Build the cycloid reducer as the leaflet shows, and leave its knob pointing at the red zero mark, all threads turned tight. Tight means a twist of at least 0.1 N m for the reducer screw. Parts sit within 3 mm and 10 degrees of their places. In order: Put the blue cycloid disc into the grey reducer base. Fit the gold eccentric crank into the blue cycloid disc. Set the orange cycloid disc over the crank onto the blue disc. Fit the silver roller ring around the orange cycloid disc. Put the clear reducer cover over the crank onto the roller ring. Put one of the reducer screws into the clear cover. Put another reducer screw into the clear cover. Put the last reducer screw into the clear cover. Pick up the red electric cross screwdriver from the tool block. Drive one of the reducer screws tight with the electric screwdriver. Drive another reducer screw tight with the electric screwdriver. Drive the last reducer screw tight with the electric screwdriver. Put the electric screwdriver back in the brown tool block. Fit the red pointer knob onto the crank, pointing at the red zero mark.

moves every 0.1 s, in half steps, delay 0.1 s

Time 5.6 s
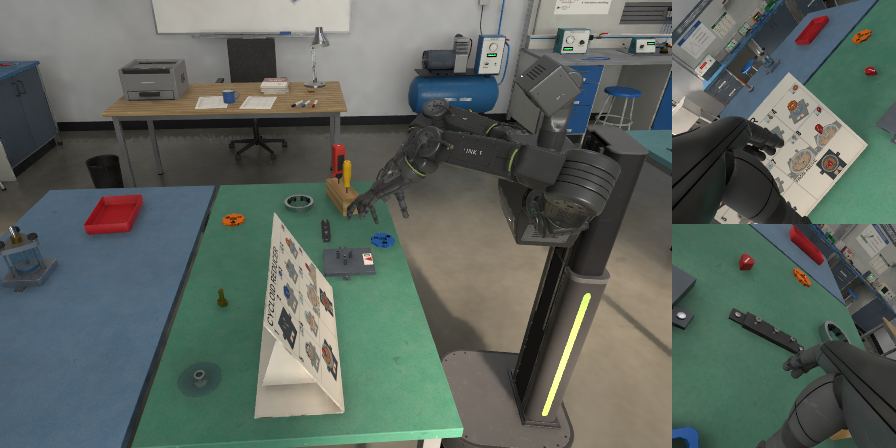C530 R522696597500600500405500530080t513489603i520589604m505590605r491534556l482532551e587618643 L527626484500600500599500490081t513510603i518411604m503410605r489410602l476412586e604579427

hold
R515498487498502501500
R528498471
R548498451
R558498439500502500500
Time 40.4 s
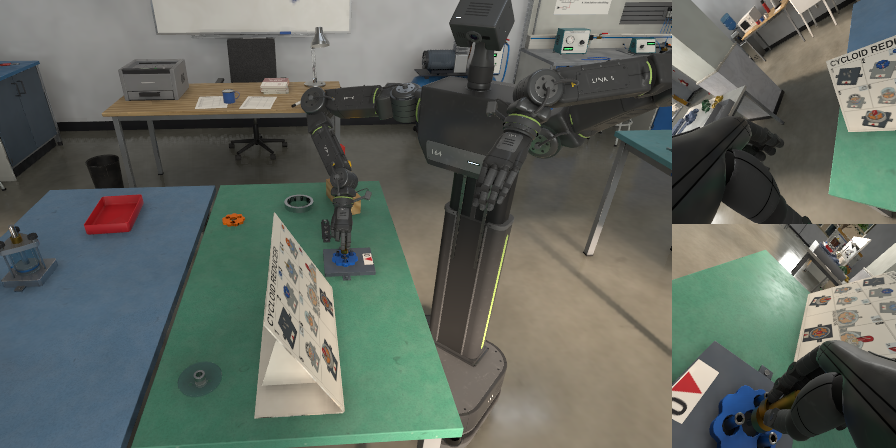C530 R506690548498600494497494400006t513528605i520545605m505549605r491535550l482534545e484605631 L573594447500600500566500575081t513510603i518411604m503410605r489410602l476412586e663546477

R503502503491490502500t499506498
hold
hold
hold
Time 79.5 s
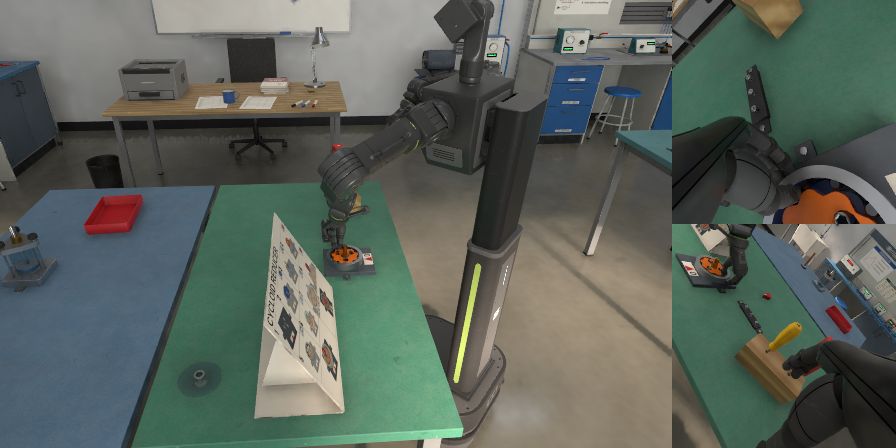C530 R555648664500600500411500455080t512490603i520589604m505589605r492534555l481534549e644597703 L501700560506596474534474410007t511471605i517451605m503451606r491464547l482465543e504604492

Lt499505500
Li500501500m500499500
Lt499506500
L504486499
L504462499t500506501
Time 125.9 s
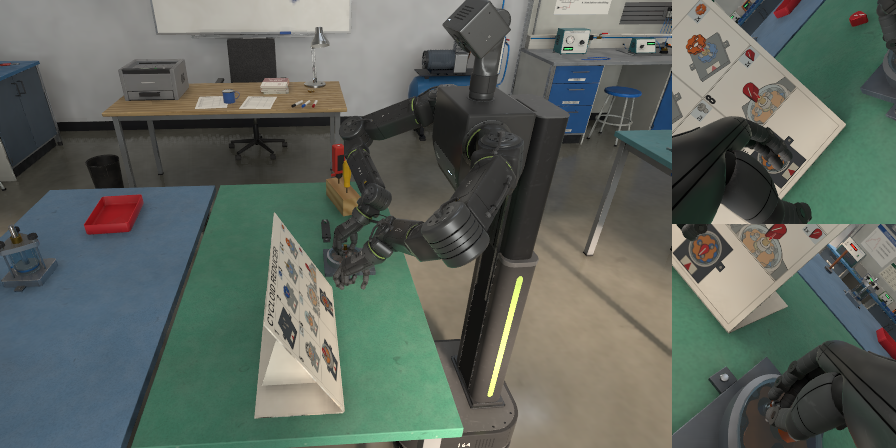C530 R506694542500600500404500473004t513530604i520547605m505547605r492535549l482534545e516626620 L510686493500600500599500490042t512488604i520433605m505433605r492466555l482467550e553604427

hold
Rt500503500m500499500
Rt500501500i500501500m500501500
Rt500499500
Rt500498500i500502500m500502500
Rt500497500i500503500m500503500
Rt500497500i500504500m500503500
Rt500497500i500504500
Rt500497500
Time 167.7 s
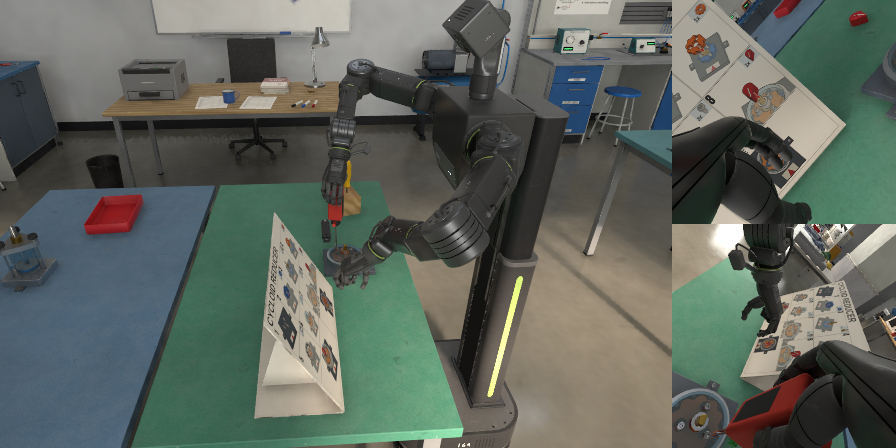C530 R500651549494600501484500401036t514509605i519558605m504558605r490557602l477554592e520585641 L510686493500600500599500490042t512488604i520433605m505433605r492466555l482467550e553604427

R511496504
R508500503
R504504502
R503504500
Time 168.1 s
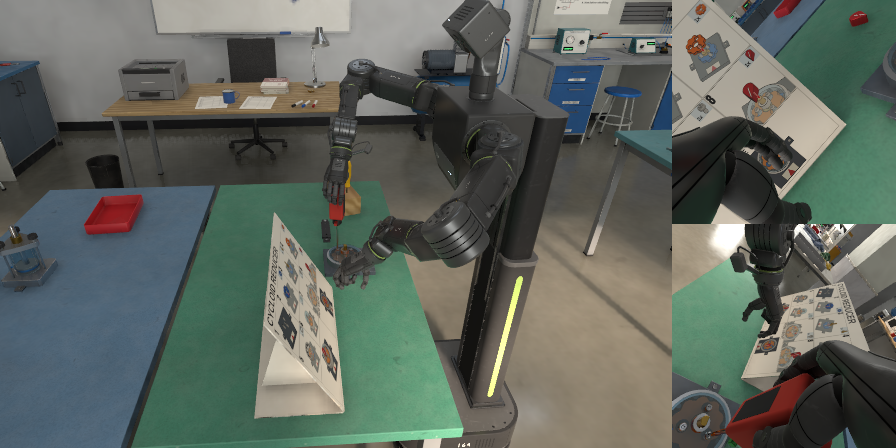C530 R501651549494600500483499401036t514509605i519558605m504558605r490557602l477554592e520585642 L510686493500600500599500490042t512488604i520433605m505433605r492466555l482467550e553604427

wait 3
R501498502t500536491m500491497
R501494502
R499494498
R499494496
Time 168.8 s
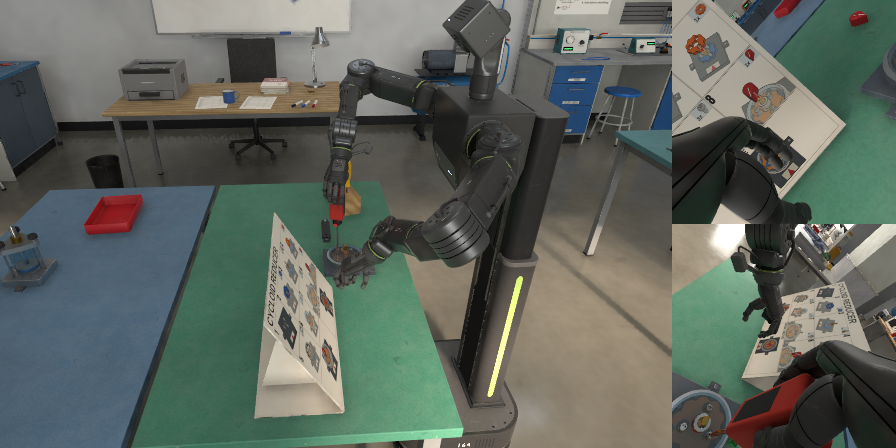C530 R501651549494600500484500401036t513509605i519558605m503558605r490557602l477554592e520585642 L510686493500600500599500490042t512488604i520433605m505433605r492466555l482467550e553604427

R500496497
R503500497
R503502500
R503504500
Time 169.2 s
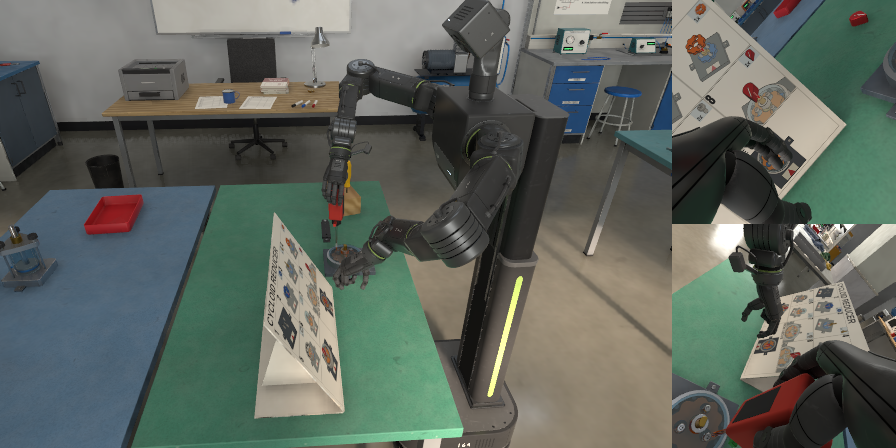C530 R501651549494600500484499401036t513509605i519558605m503558605r490557602l477554592e520585641 L510686493500600500599500490042t512488604i520433605m505433605r492466555l482467550e553604427

hold
hold
hold
R501498502
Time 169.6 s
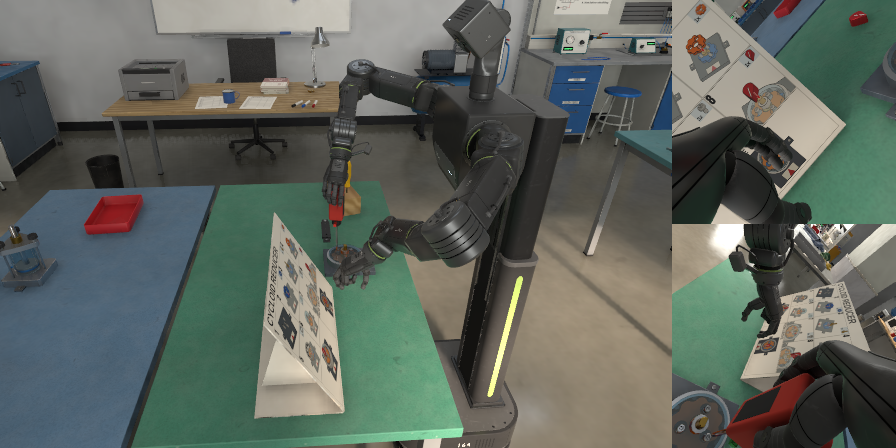C530 R501651549494600500484499401036t513509605i519557605m503558605r490557602l477554592e520585641 L510686493500600500599500490042t512488604i520433605m505433605r492466555l482467550e553604427

R501494502
R501494504
R501494507
R501496507
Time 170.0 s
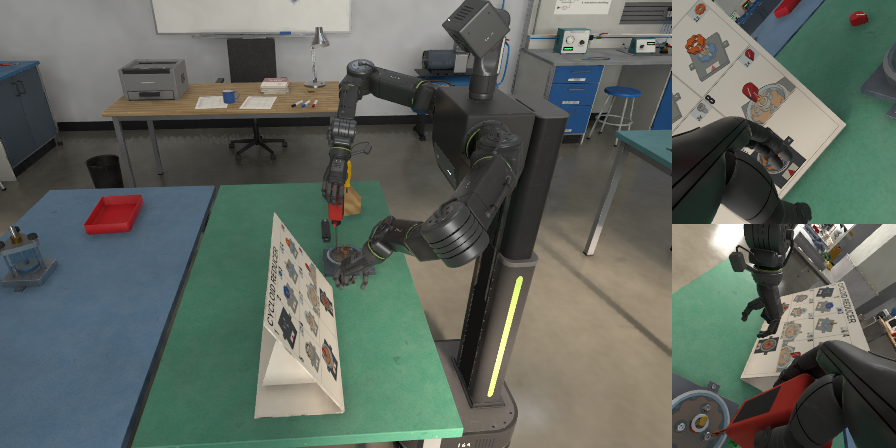C530 R501651549494600500484499401036t513509605i519558605m503558605r490557602l477554592e520585642 L510686493500600500599500490042t512488604i520433605m505433605r492466555l482467550e553604427

R502500506
R503502503
R501504502
hold
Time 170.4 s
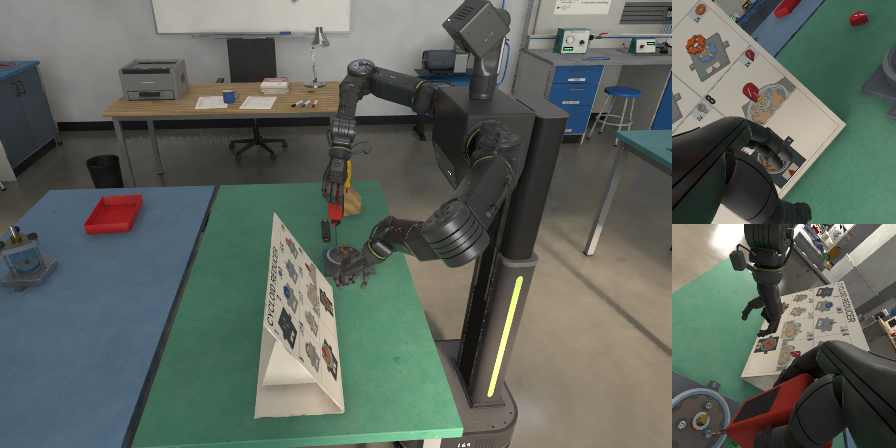C530 R501651550494600500484499401036t513509605i519558605m503558605r490557602l477554592e520585642 L510686493500600500599500490042t512488604i520433605m505433605r492466555l482467550e553604427

hold
R503486500
R503470500
R499460498
R496458498
R496470498
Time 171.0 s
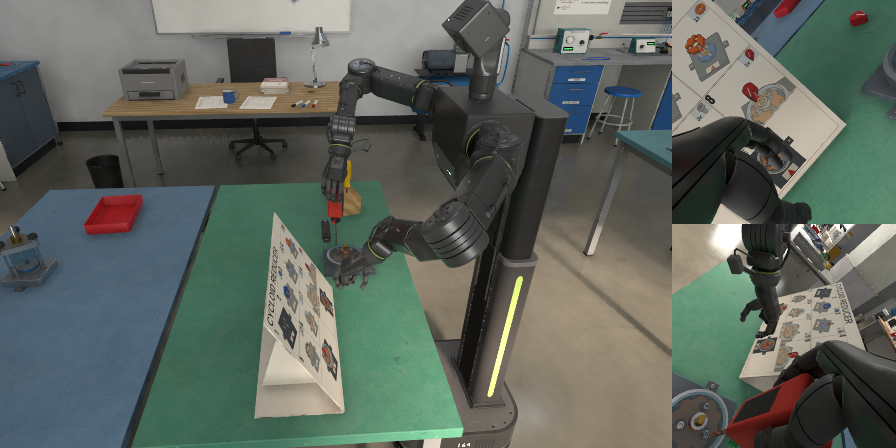C530 R500647549494600500484499401036t513509605i519558605m503558605r490557602l477554592e521583642 L510686493500600500599500490042t512488604i520433605m505433605r492466555l482467550e553604427

hold
hold
hold
hold
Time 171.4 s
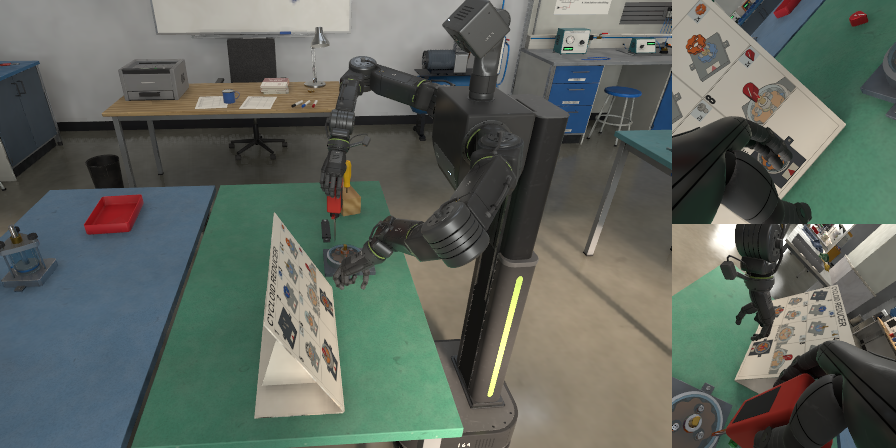C530 R499645549494600500484499401036t513509605i519558605m503558605r490557602l477554592e521582642 L510686493500600500599500490042t512488604i520433605m505433605r492466555l482467550e553604427

hold
R511504501
R518510500502500499500e497500497
R518518500e496502495
R511520501e495504494
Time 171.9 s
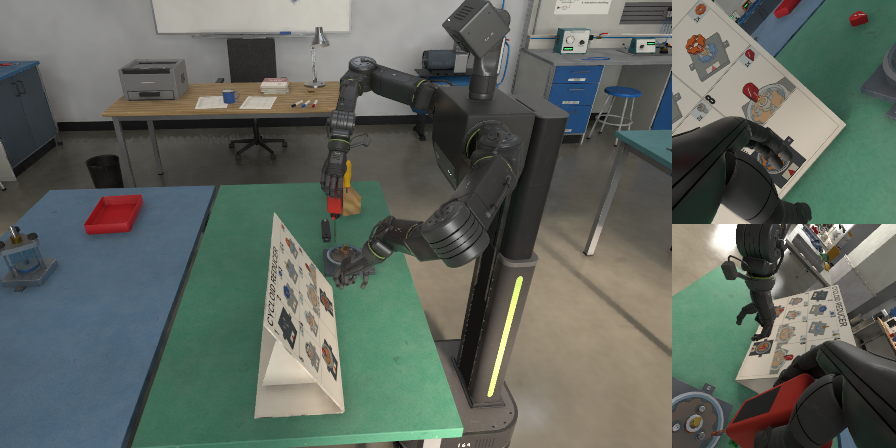C530 R500646549494600500483499401036t513509605i519558605m503558605r490557602l477554592e521583642 L510686493500600500599500490042t512488604i520433605m505433605r492466555l482467550e553604427

R506516500e496504495
hold
hold
hold
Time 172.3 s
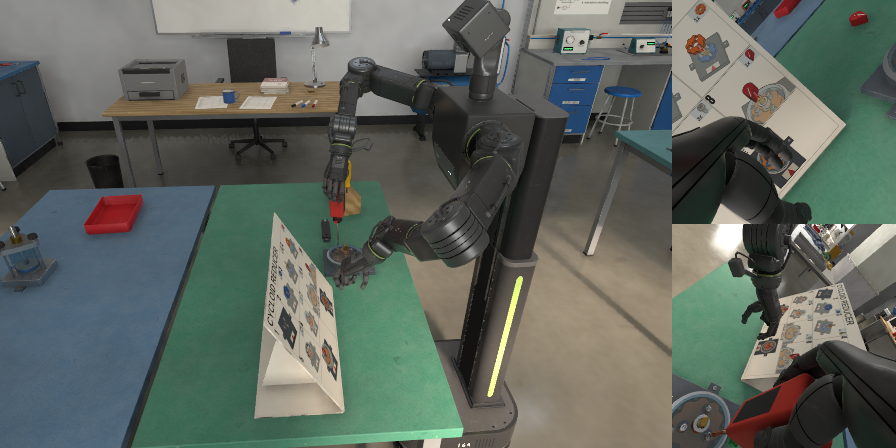C530 R501649549495600501484500401036t513509605i519558605m503558605r490557602l477554592e521583642 L510686493500600500599500490042t512488604i520433605m505433605r492466555l482467550e553604427

hold
R503502500
R503506500
R503510500
R503510500
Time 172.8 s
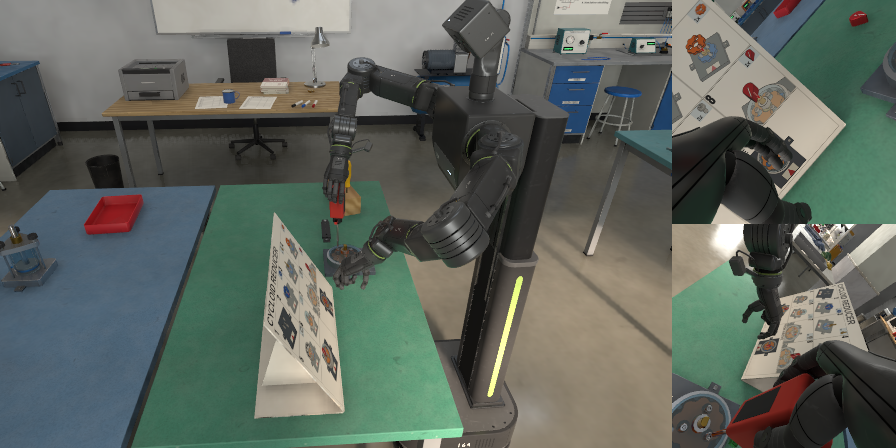C530 R501650549495600501484500401036t513509605i519558605m503558605r490557602l477554592e520583642 L510686493500600500599500490042t512488604i520433605m505433605r492466555l482467550e554604427

R504508502
R504506502
R504504502
hold
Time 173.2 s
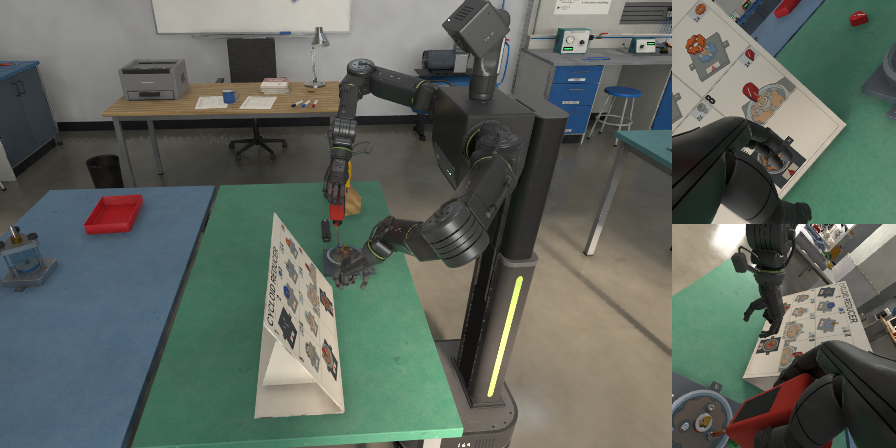C530 R502651549495600501484500401036t513509605i519558605m503558605r490557602l477554592e520585641 L510686493500600500599500490042t512488604i520433605m505433605r492466555l482467550e553604427

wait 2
R501500502
R501504502
R503506500
R503508500
R503510500
hold
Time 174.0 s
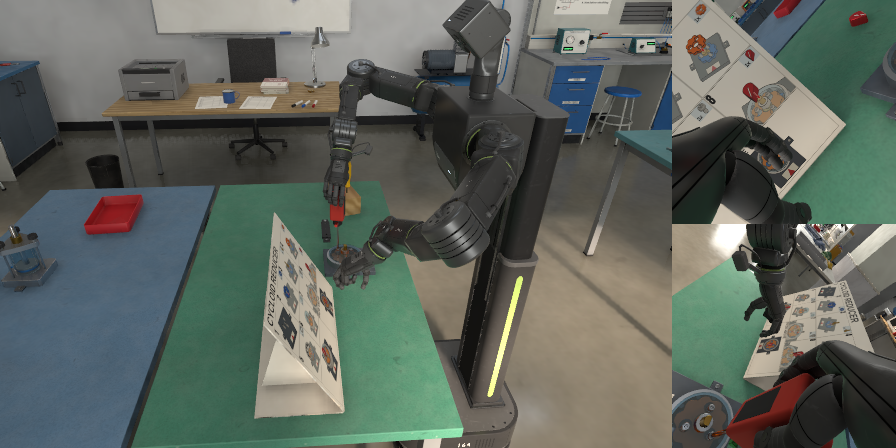C530 R502652549495600501484500401036t513509605i519557605m503558605r490557602l477554592e520585641 L510686493500600500599500490042t512488604i520433605m505433605r492466555l482467550e553604427

hold
hold
hold
R500508503
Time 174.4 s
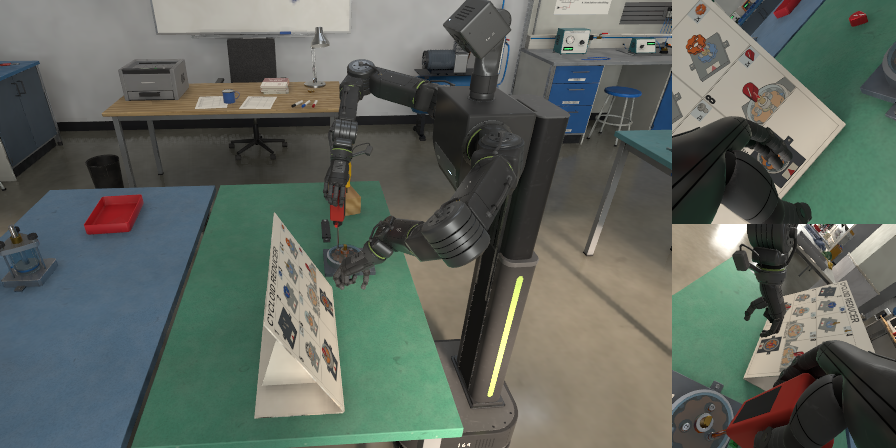C530 R502652549495600501484500401036t513509605i519557605m503558605r490557602l477554592e520585641 L510686493500600500599500490042t512488604i520433605m505433605r492466555l482467550e553605427

hold
hold
R501508502
hold
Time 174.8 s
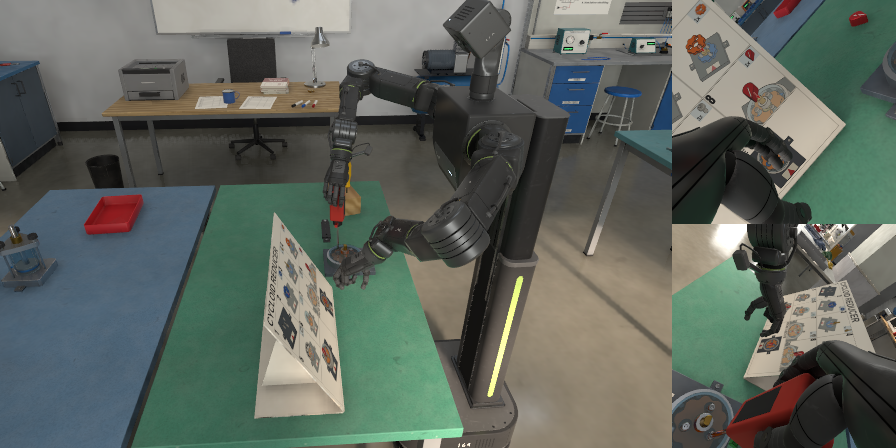C530 R502652549495600501484500401036t513509605i519557605m503558605r490557602l477554592e520585641 L510686493500600500599500490042t512488604i520433605m505433605r492466555l482467550e553605427

hold
R501508502
hold
hold
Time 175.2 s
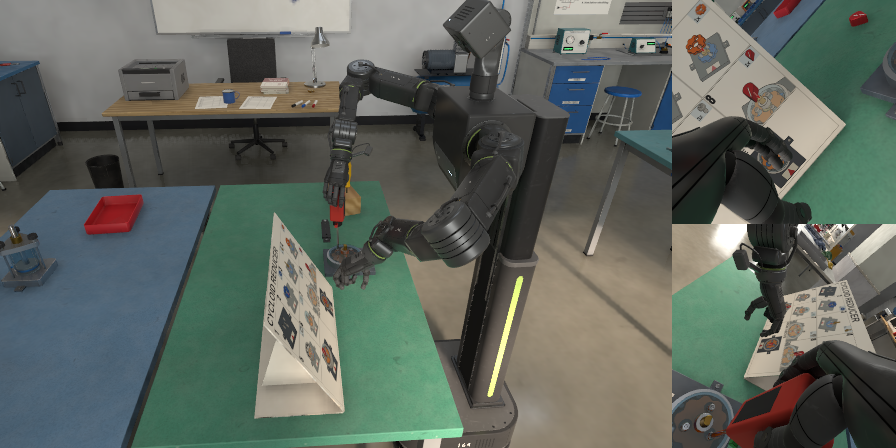C530 R502652549495600501484500401036t513509605i519557605m503558605r490557602l477554592e520585641 L510686493500600500599500490042t512488604i520433605m505433605r492466555l482467550e553604427

Rt501536490i498482494r501493498
R501508502
hold
hold
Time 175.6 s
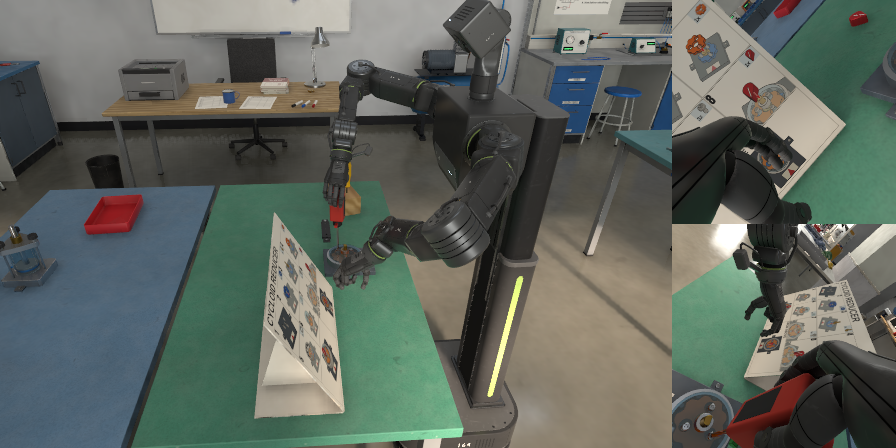C530 R502653549495600501484500401036t513509605i517558605m503558605r490557601l477554592e520585641 L510686493500600500599500490042t512488604i520433605m505433605r492466555l482467550e553604427

hold
R501508502
hold
hold
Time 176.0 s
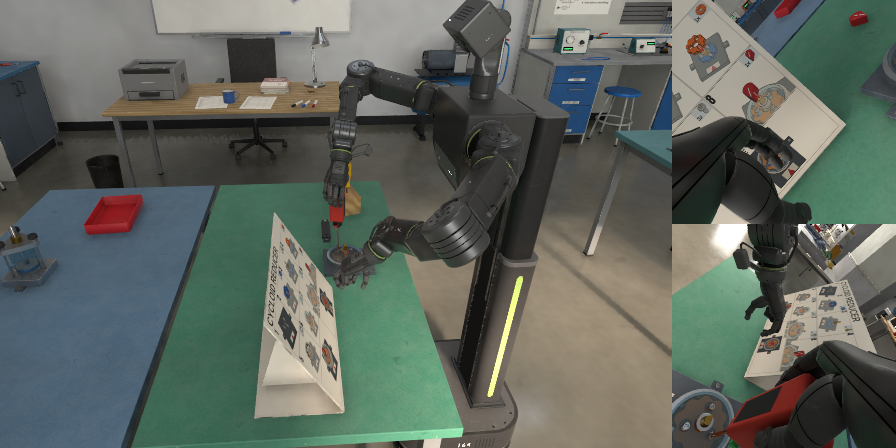C530 R502653549495600501484500401036t513509605i517558605m503558605r490557601l477554592e520585641 L510686493500600500599500490042t512488604i520433605m505433605r492466555l482467550e553604427

hold
Ri500483495r500494498
R501508502
hold
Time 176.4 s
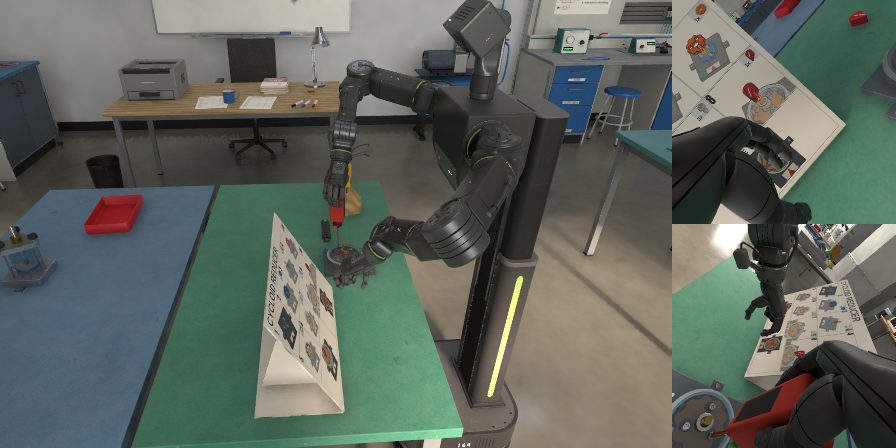C530 R502653549495600501484500401036t513509605i517558605m503558605r490557601l477554592e520586641 L510686493500600500599500490042t512488604i520433605m505433605r492466555l482467550e553604427

hold
hold
Rt510536491i499486496m500490496r500493498
Rt516536492i499488496
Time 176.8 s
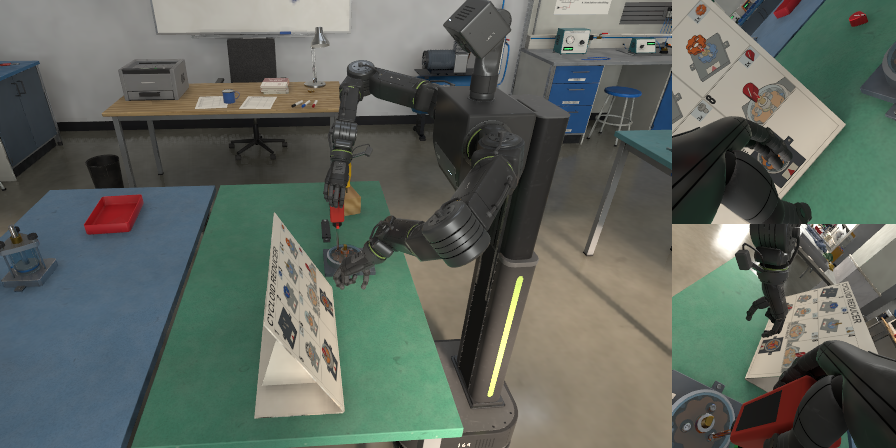C530 R502653549495600500485499401035t502509603i518555605m504559605r491562602l477554592e520586641 L510686493500600500599500490042t512488604i520433605m505433605r492466555l482467550e553604427

hold
R500508503t518536491i499487496r499492498
hold
Rt520537491
hold
Rt521537490
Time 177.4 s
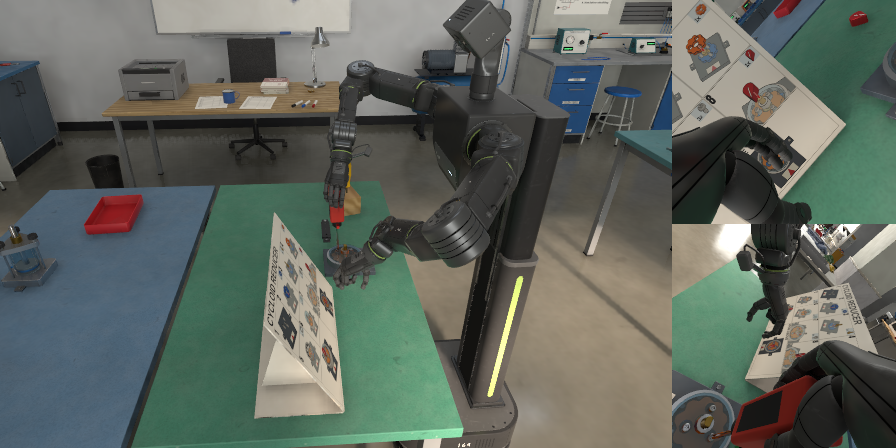C530 R502653549495600500486500401036t504509603i518555605m504559605r491562601l477554592e520586641 L510686493500600500599500490042t512488604i520433605m505433605r492466555l482467550e553604427

hold
Rt522537490
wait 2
R498504504500492500500
R500500506500478500500
R500496506500468500500
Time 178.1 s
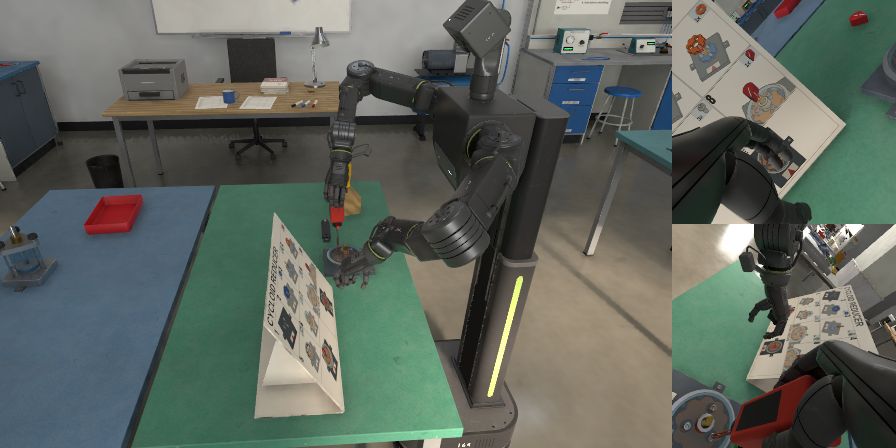C530 R502653549495600500492500400036t507509604i518556605m504559605r491561601l477554592e520586641 L510686493500600500599500490042t512488604i520433605m505433605r492466555l482467550e553605427

R500494506500464500500t520538489r498493498
R502490506500462500500t518537489i499484495
R504488505500460500500
R505488503500464500500e493512492
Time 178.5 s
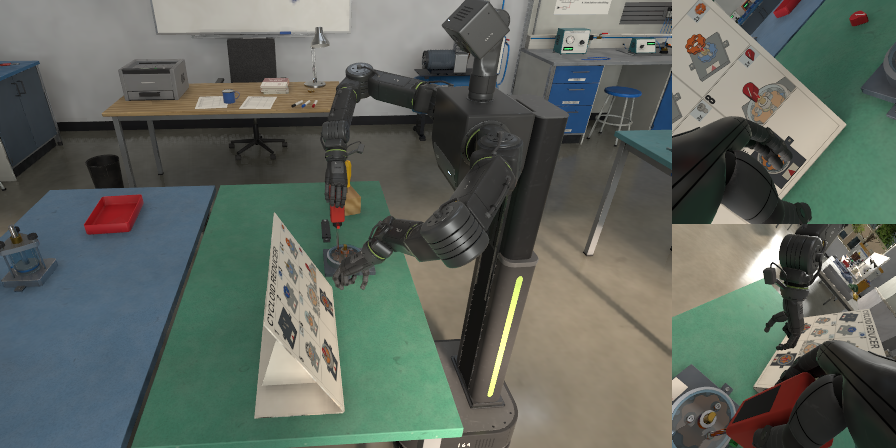C530 R502653550495600500514500401036t517510605i517559606m503559605r489559601l477554592e519588641 L510686493500600500599500490042t512488604i520433605m505433605r492466555l482467550e554605427

R504490502500470500500t509534490i499480494m500489496e493508492
R504490502500476500500e492504488
R504490502500478500500t503533490i500479493r501497500
R504490502498478501500t501532491r501497500
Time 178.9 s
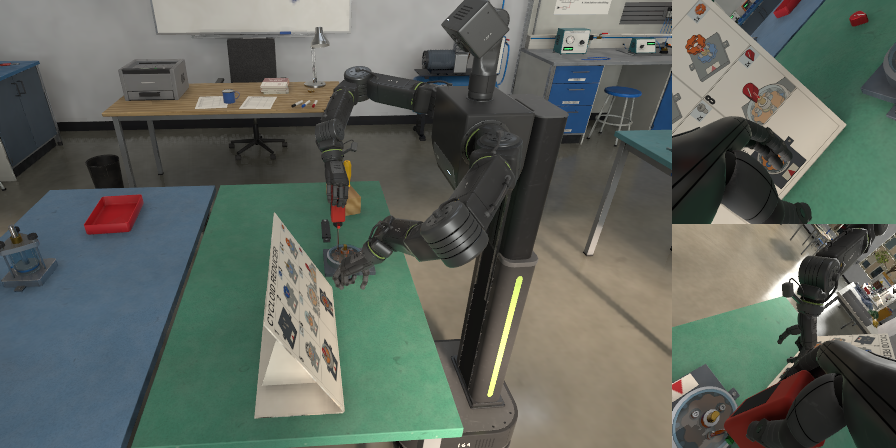C530 R502653550495600499531500405035t522511605i516560606m503558605r489556600l477554592e518590640 L510686493500600500599500490042t512488604i520433605m505433605r492466555l482467550e554604427

R504490502498478501500t499532491
R504490502500484500500t497532491r500497500
Rt494532491i501478493r500500501
Rt493532491
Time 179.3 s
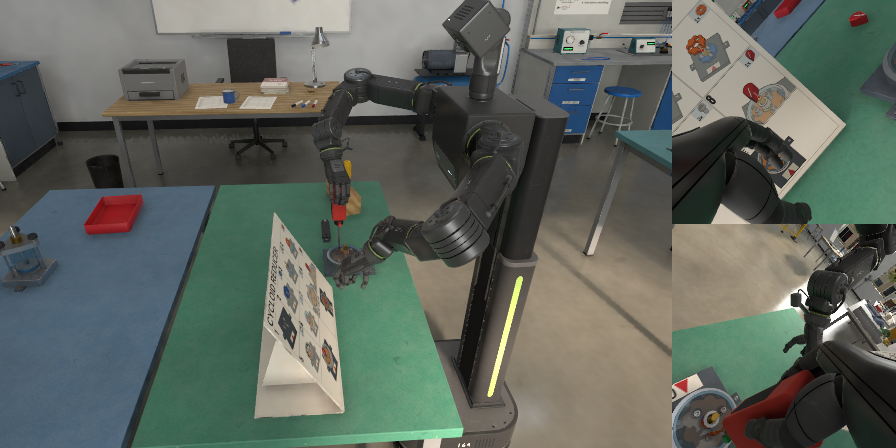C530 R502651550495600498540500408034t523511604i517560606m503557605r489554601l477554592e518591639 L510686493500600500599500490042t512488604i520433605m505433605r492466555l482467550e553604427

Rt492533491r501499500
hold
hold
R504478502t495533491i499479493r500496499
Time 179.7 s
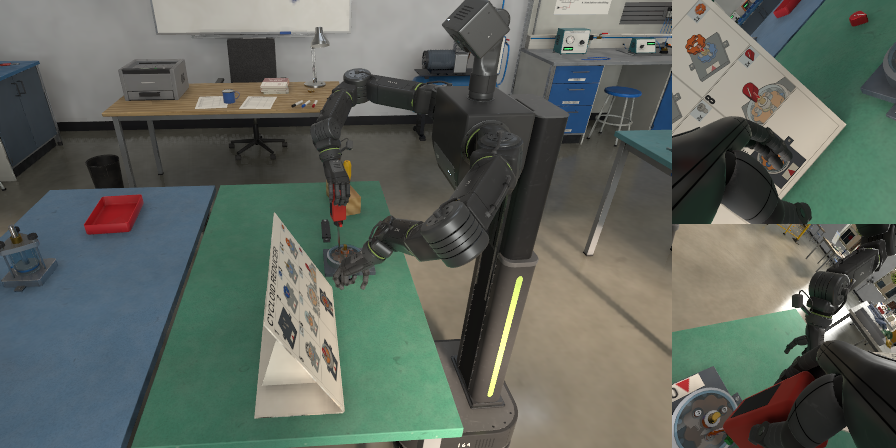C530 R502652550496600498540500408035t518510605i518559606m503558605r490557601l477554592e518591639 L510686493500600500599500490042t512488604i520433605m505433605r492466555l482467550e553604427

R503460500501502502500
R503454495501512502500
R506464489500522500500
R508478482500534500500t496534490i499480493m501490496e502466496
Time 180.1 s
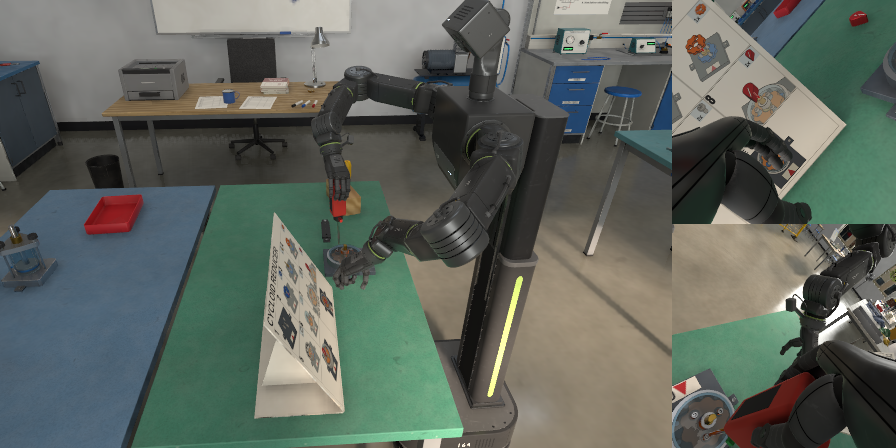C530 R502646549495600499536500407036t516510605i518559606m503558605r489557602l477554592e518588639 L510686493500600500599500490042t512488604i520433605m505433605r492466555l482467550e553604427

R510488478500540500500
R512494477498546501500
R512496474498546501500
R513496475498546501500
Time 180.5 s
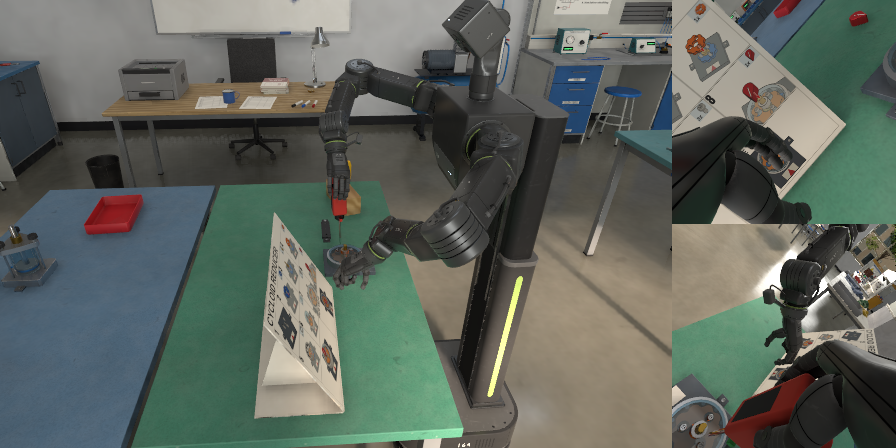C530 R503645546495600500516501401036t513509605i517558606m503558605r489558602l477554592e518584638 L510686493500600500599500490042t512488604i520433605m505433605r492466555l482467550e553604427

R513496475500546500500i499482494
R513496478500542500500
R510496481498536501500e494474478
R507496486498524501500e496482483
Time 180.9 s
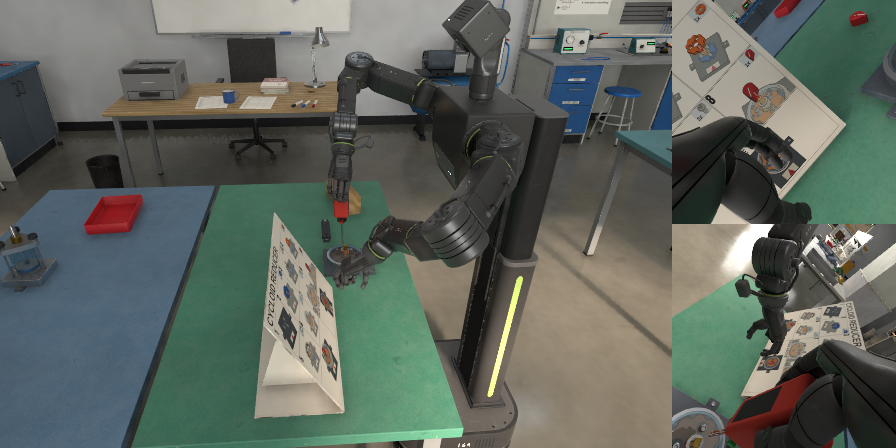C530 R505645542495600501492501400036t513509605i516558605m503558605r489558602l477554592e518578635 L510686493500600500599500490042t512488604i520433605m505433605r492466555l482467550e553604427

Re496490490
hold
hold
hold
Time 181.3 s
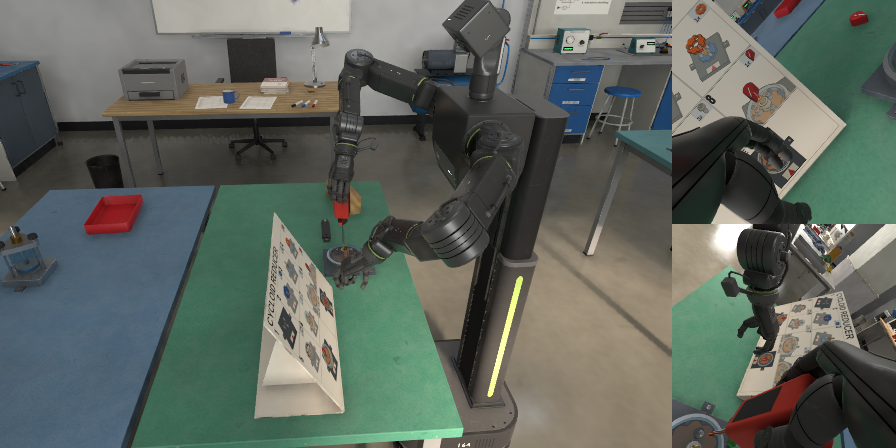C530 R505645541495600501484500401036t513509605i516558605m503558605r489558602l477554592e517576633 L510686493500600500599500490042t512488604i520433605m505433605r492466555l482467550e553604427

hold
R506504500
R510512499
R513518500498500501500t498535490i501482494r501494498
R513520500
R511514501
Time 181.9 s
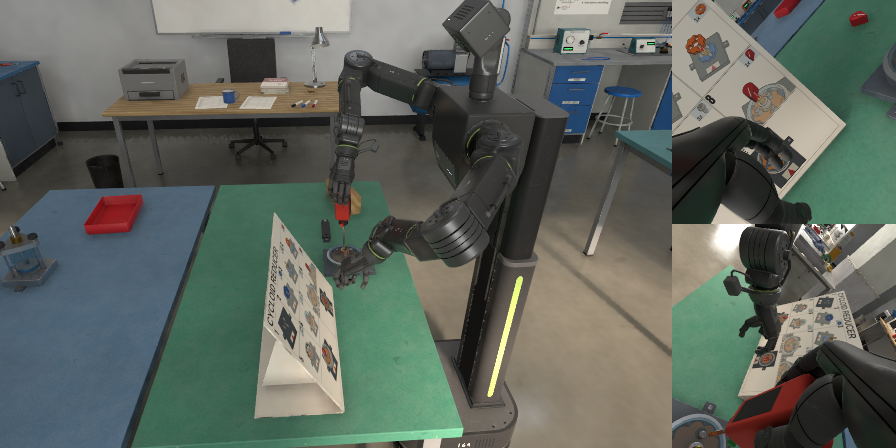C530 R506647541494600501484500401036t512509605i517558606m503558605r489558602l477554592e516578633 L510686493500600500599500490042t512488604i520433605m505433605r492466555l482467550e553604427

hold
hold
hold
hold
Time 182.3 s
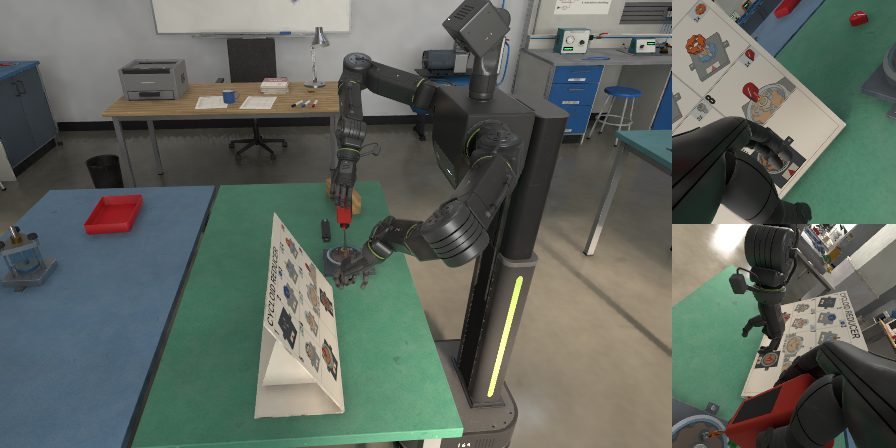C530 R507649541494600500484499401036t511509605i518558605m503558605r490559602l477554592e516578633 L510686493500600500599500490042t512488604i520433605m505433605r492466555l482467550e553604427

R502502499
R502506499
R502510499
R503512500
R503510500t501535491i499483495m500490497
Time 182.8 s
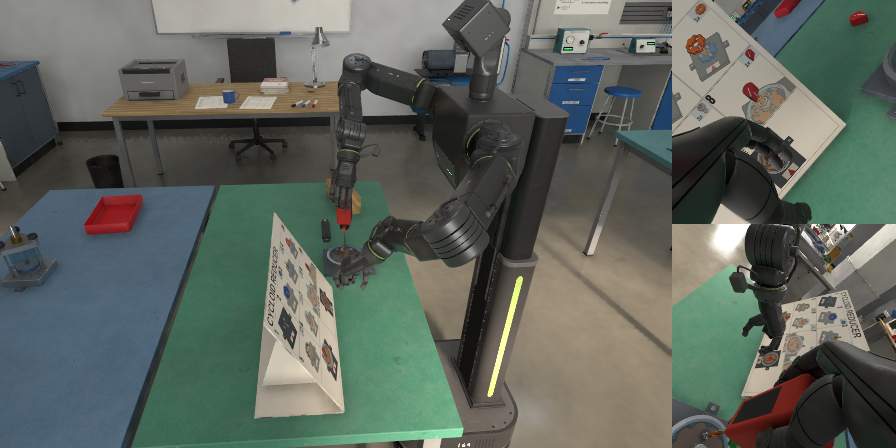C530 R507650540494600500484499401036t511509605i518558605m503558605r490559602l477554592e516579633 L510686493500600500599500490042t512488604i520433605m505433605r492466555l482467550e553604427

R503508500
hold
hold
hold
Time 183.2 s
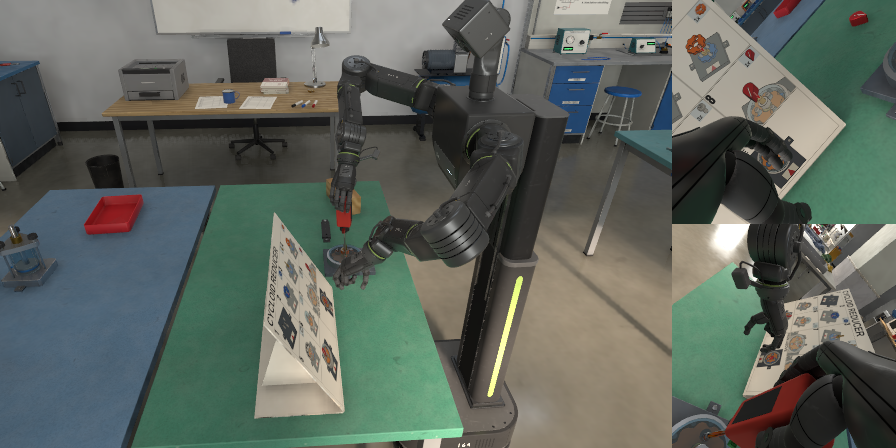C530 R507652540494600500484499401036t511509605i518558606m503559605r490559602l477554592e515581632 L510686493500600500599500490042t512488604i520433605m505433605r492466555l482467550e553604427

R503502503
R503504503
R503508503
R503510500
hold
R501510502t502535491m501490496
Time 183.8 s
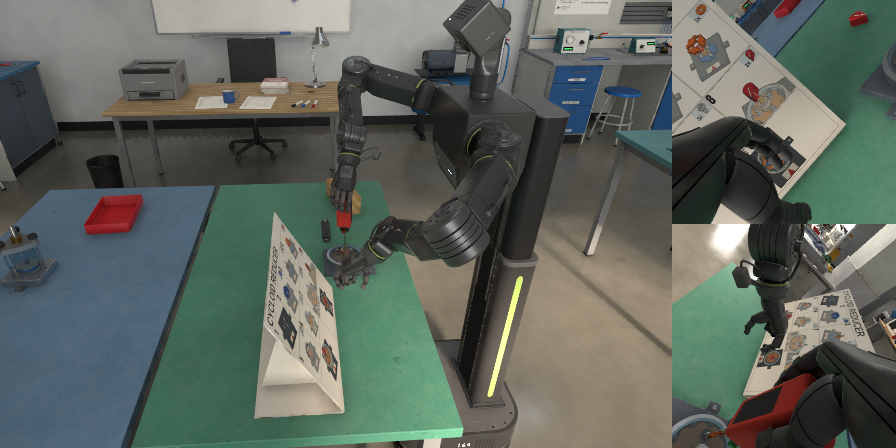C530 R507652540494600500484499401036t511509605i518558606m503558605r490559601l477554592e515581632 L510686493500600500599500490042t512488604i520433605m505433605r492466555l482467550e553604427

hold
hold
hold
hold
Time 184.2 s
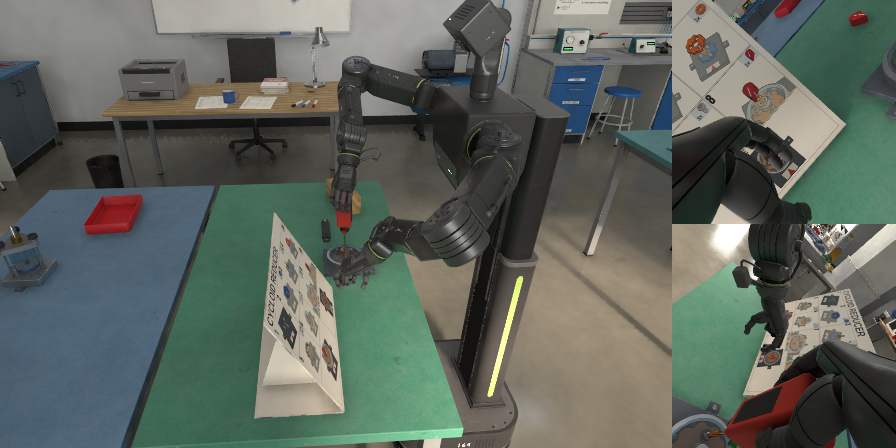C530 R507652540494600500484499401036t512509605i518558606m504558605r490558601l477554592e515581632 L510686493500600500599500490042t512488604i520433605m505433605r492466555l482467550e553604427

hold
hold
R501510502
hold
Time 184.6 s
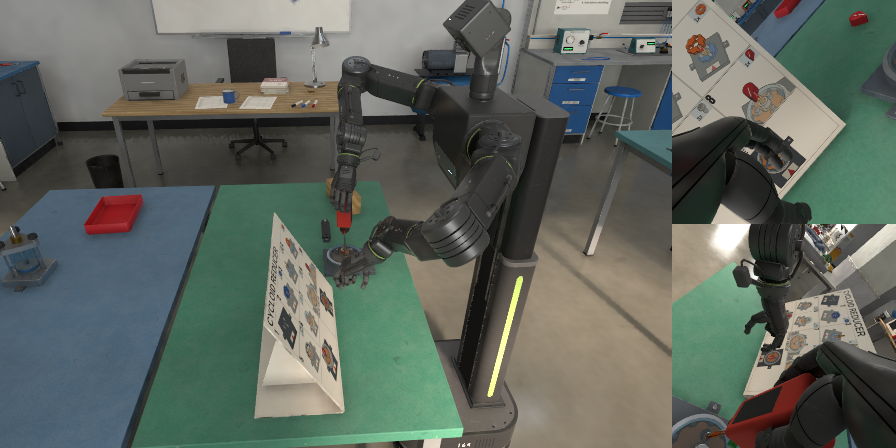C530 R507652540494600500484499401036t512509605i518558606m504558605r490558601l477554592e515581632 L510686493500600500599500490042t512488604i520433605m505433605r492466555l482467550e553604427

hold
Rt503535491m500491497r500493498
hold
hold
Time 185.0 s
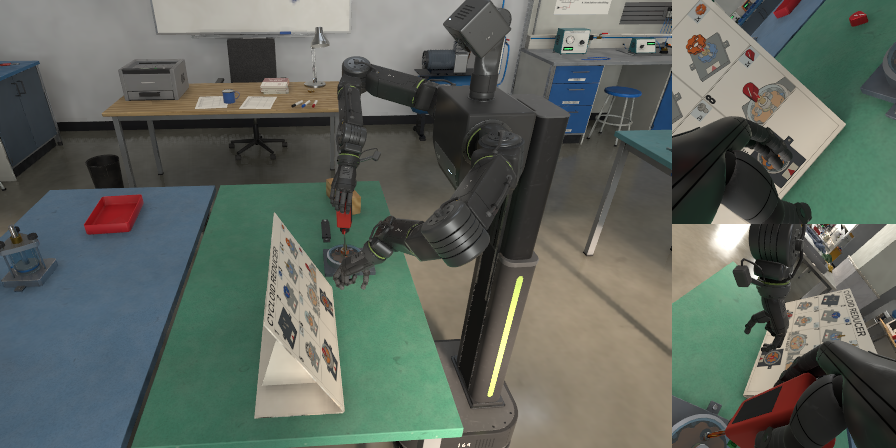C530 R507653540494600500484499401036t513509605i518558606m503558605r489558601l477554592e515581632 L510686493500600500599500490042t512488604i520433605m505433605r492466555l482467550e553604427

hold
R503508503
hold
R503508503
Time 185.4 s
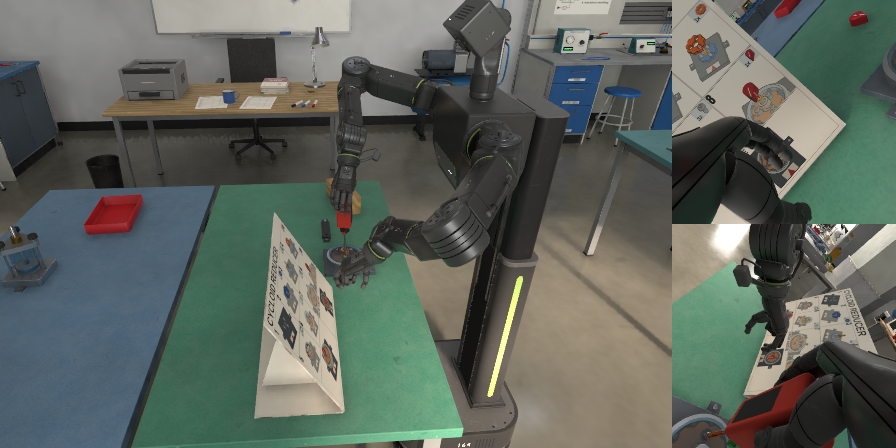C530 R507653540494600500484499401036t513509605i518558606m503558605r489558601l477554592e515581632 L510686493500600500599500490042t512488604i520433605m505433605r492466555l482467550e553604427

hold
R501508502
hold
R501508502
